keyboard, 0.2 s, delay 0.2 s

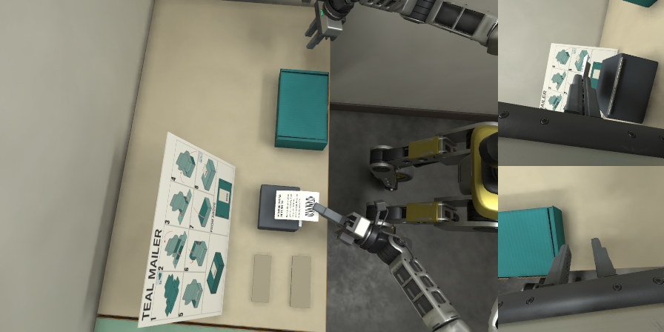R 190 859 627, -31 95 -2, -6 0 100, 31. L 188 876 133, -87 0 50, 0 100 0, 0. Base. Camera 1011, 1 96 27, 100 -1 0

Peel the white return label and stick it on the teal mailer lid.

L> d6 r1 w41 x1
